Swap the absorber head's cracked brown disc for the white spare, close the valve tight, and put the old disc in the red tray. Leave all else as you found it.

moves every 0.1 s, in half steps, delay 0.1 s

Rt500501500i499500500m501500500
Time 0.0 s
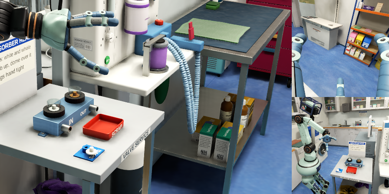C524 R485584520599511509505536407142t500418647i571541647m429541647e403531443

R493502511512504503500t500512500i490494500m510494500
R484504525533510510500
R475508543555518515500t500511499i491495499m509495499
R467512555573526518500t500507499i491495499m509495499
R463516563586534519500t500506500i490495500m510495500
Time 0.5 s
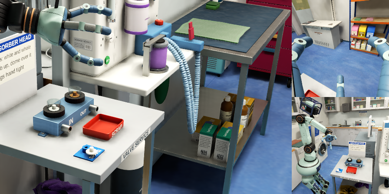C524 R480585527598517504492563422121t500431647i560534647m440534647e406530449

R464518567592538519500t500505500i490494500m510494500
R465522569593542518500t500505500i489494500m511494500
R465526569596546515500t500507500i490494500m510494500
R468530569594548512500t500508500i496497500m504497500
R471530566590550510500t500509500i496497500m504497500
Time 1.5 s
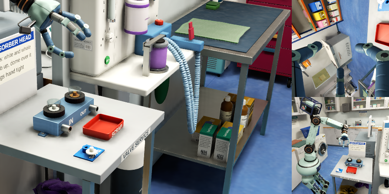C524 R462602562580557481487548587064t500453647i532518645m468518645e410538491

R483540556578570505500t500496501i512507502m488507502
R485542558577574503500t500494501
R486544557575578504500
R489546554571580505500
R491546550565580505500
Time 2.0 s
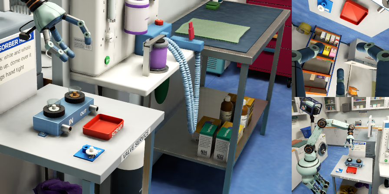C524 R457615578562575478552481583077t500453647i540523647m460523647e412546506

R493546549562584504500
R494546548559588507500
R496544547555588508500
R498546542553592509500
R498546540549594510500
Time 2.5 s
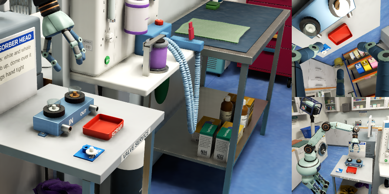C524 R455628592540590482591459499079t500452647i541524647m459524647e416556518

R501544537543596512500
R502544534538598513500
R503544533535600515500
R504542530529596518500
R506538523525592519500
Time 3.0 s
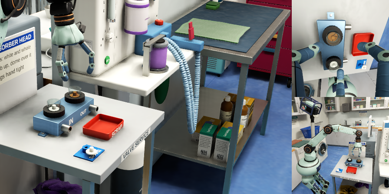C524 R454640602515598491551485415079t500452647i541524647m459524647e423564524

R506532518518578516500
R504524515514562514500
R502514509507540509500
hold
R500502500501504502500
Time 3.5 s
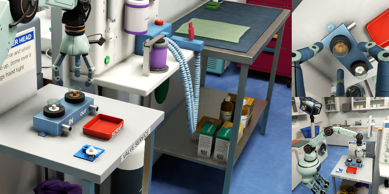C524 R455647606500600499497499400079t500452647i541524647m459524647e428567525

hold
hold
R500508500
R500520500
R499536498
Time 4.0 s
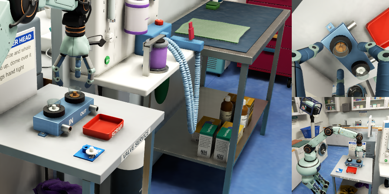C524 R455649606500600500496500400079t500452647i541524647m459524647e428567525

R499548498
R497546500
R498536501t500501500i499499500m501499500
R500524500t500512500i490494500m510494500
R499518498
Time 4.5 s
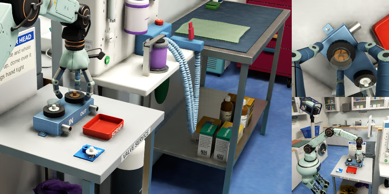C524 R455659606500600500496500400078t500453647i541524647m459524647e429570527

R500510500t500512500i490494500m510494500
R500504500t500506499i492496498m508496498
Rt500518494i476486491m523487491
Rt500530487i463478480m536479480
hold
Rt500527489i466480482m533481483
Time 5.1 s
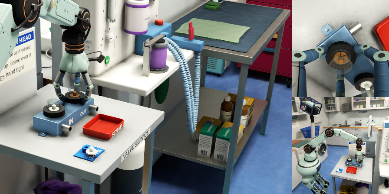C524 R454661606500600500496500400057t500465646i532519646m469518646e429571528

Rt500525490i467480483m531481484
Ri468481484m530482485
R500500500500500500500t500524491i469481485m530482486
R500500500500486500500
R500500500500464500500
R500500500500438500500m531484486
R497500500500416500500i474477486m533487486
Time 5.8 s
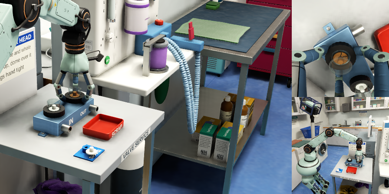C524 R455661606500600500515500401056t500465646i529522646m466515646e429571528

R497500500500402500500t500523491i476476487m534490486
R497500500500392500500
R500500500502388499500
R501500502502390499500t500522492i473481487m529486487
R501500502500390500500t500511497i486490496m514493496
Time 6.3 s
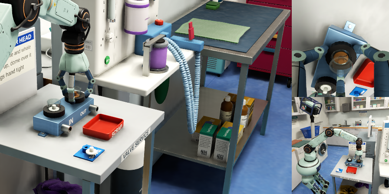C524 R454661606500600500590500455057t500464646i532519646m469518646e429571528

R500500503500390500500t500501500i499500500m500499500
R500500503500392500500t500501500m501500500
R501500502500390500500m502500500
R501500502500392500500i496495499m506498499
R501500502502390499500t500507498i491492497m511495497
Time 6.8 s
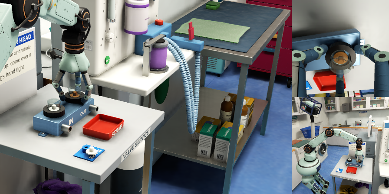C524 R454661606500600500584500555060t500463646i532521647m466518646e429571528

R500500503502390499500t500512497i486489495m517492495
R500500503500390500500t500513496i486490495
R498500501500392500500t500513497m516494496
R498500501500390500500t500512497i487491496
R498500501500388500500i488491496m515495496
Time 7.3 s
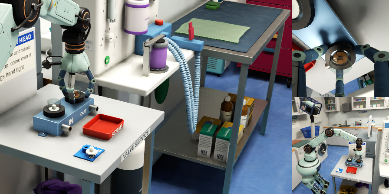C524 R455661606500600500496500600058t500463646i531520646m467517646e429571528

R498500501502390499500t500511497
R498500501502390499500i489491497m514495497
R498500501500390500500
R498500501500392500500
R498500501500390500500
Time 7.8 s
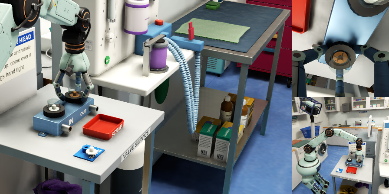C524 R455661606500600500411500546058t500463646i532519646m468517646e429571528

R498500501500392500500
R498500501500390500500t500510498i488492497m512495497
R498500501502394499500i488493497m511495497
R500500500502400499500t500509498i489493497m510496497
R500500500500414500500t500504499i495497499m505498499
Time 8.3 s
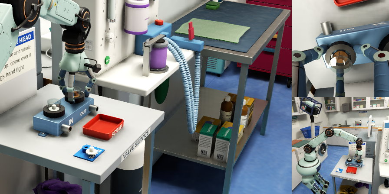C524 R455661606500600500414500449058t500463646i532519646m468517646e429571528

R500500500500432500500t500499500i500499500m500500501
R500500500500472500500t500498500i502501500m498501500
R500500500500518500500t500496500i504502500m497502500
R498502501500558500500
R500500500500582500500i502501500
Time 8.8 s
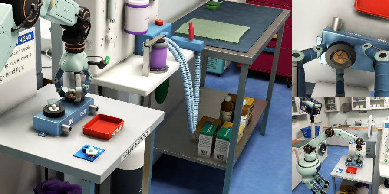C524 R454661606500600500429500430064t500460646i535521647m465519647e429571528

R500500500500596500500m498501500
R500500500500604500500m499501500
R500500500500608500500t500499500m499501500
R500500500500610500500
R500500500500610500500
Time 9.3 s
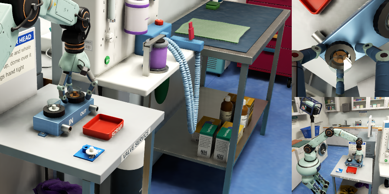C524 R454661606500600500401500517068t500458646i536521647m464520647e429571528

R500500500500610500500
R500500500501610502500m500501500
R500500500501608502500
R500500500498608501500
R500500500498610501500
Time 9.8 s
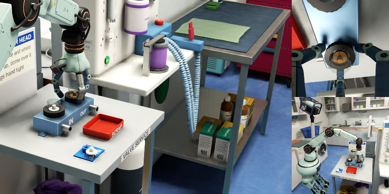C524 R454661606500600500464500593068t500458646i536521647m464521647e429570527

R500500500500610500500
R500500500500608500500
R500500500501608502500
R500500500501608502500
R500500500500610500500
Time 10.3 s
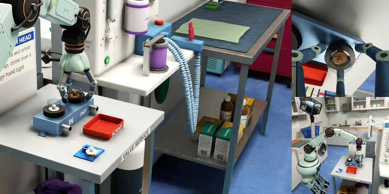C524 R454661606500600500563500578068t500458646i536521647m464521647e429571528

R500500500500608500500
R500500500500608500500
R500500500500610500500
R500500500500610500500
R500500500500608500500
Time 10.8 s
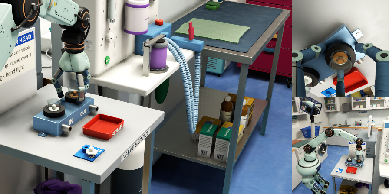C524 R454661606500600500599500485068t500458646i536521647m464521647e429571528

R500500500501608502500
R500500500501610502500
R500500500500606500500
R500500500500600500500t500501500i499499500m501499500
R500500500500586500500t500505500i496497500m504497500
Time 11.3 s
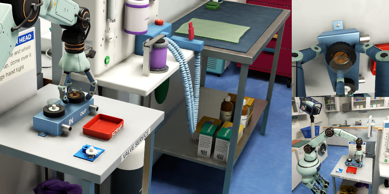C524 R454661606500600500539500408068t500458646i536521647m464521647e429571528

R500500500500568500500
R500500500500542500500t500505500i496498500m504498500
R500500500500518500500i495498499m505497499
Rt500510498i485493496m514491496
Rt500516495i477488492m522486492
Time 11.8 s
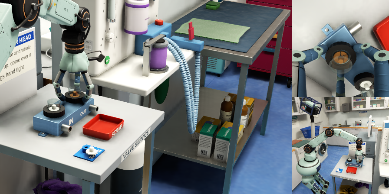C524 R455661606500600500496500400060t500462647i534518647m467520647e429570528

Rt500513496i480490493m519488493
R500500500500486500500t500510497i485493495m515491495
R498498501500462500500t500507498i488494496m512492496
R498498501500438500500t500506498i490495497m510494497
R498498501500418500500i491495497
R500498500500404500500
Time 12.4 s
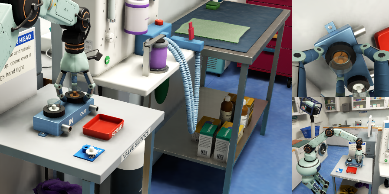C524 R455661606500600500523500403058t500463646i533518646m467519647e429571528

R500498500500394500500t500507498i489493497m512493496
R500498500500390500500t500508498i488493497m514493496
R500498500500392500500t500509498i487492497
R498498501502392499500i487492496m515493495
R498498501502390499500
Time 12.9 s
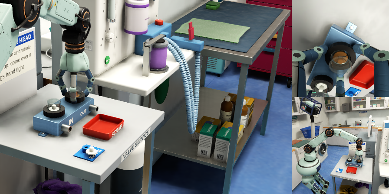C524 R455661606500600500593500464058t500463646i532518646m467519646e429571528

R500498500500388500500i488493496m514493496
R500498500500390500500
R500498500500390500500t500508498i489493497
R500498500500390500500
R500498500500392500500
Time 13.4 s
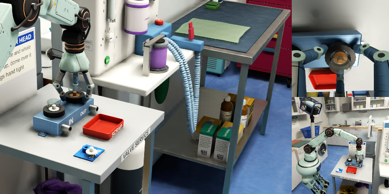C524 R454661606500600500577500563058t500463646i532518646m467518646e429570528

R498498501502392499500
R498498501502390499500
R500498500500390500500
R501500502499390498500
R500500503500390500500
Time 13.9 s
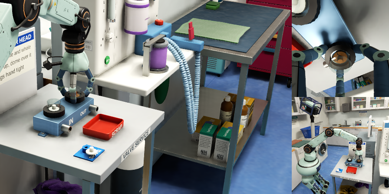C524 R455661606500600500485500599058t500463646i532517646m467518646e429570527

R498498501500390500500
R500498500502392499500
R500498500502390499500
R498498501500390500500
R498500501500390500500
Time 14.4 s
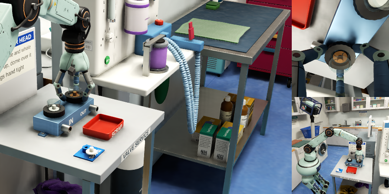C524 R455661606500600500407500537058t500462646i533517646m468518646e429570527

R498500501500392500500
R500498500500394500500
R500498500502400499500m512495497
R498500501502412499500t500504499i494497499m506497499
R498500501500432500500t500499500i500499500m500499500
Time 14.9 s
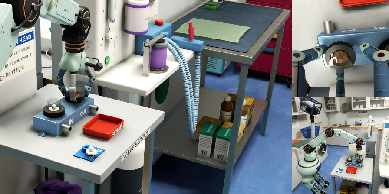C524 R455661606500600500419500441058t500462646i533517646m468518646e429570528

R498500501500472500500t500497500i502501500m498501500
R500500500500518500500t500496500i503502500m497502500
R500500500500558500500
R500500500501584502500t500499500m498501500
R500500500501596502500i501502500m498501500
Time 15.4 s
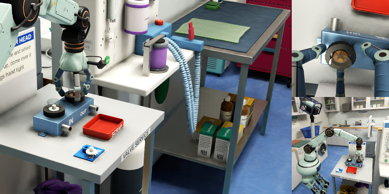C524 R454660606500600500424500435065t500458646i536518647m465520647e429570528

R500500500498604501500t500499500
R500500500498608501500i500502500
R501500502500608500500
R500500500500608500500
R500500500500608500500
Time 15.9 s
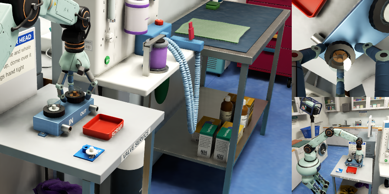C524 R454660606500600500404500527068t500457646i537521647m464521647e429570528

R500500500500608500500
R500500500500610500500
R500500500500610500500
R500500500501610502500
R500500500501610502500
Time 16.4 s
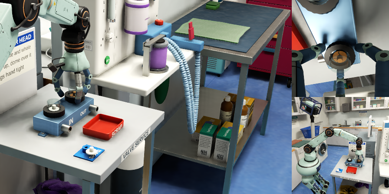C524 R454660606501600500475500597068t500457646i536521647m464521647e429570528

R500500500498610501500
R500500500498610501500
R500500500500608500500
R500500500500608500500
R500500500500610500500
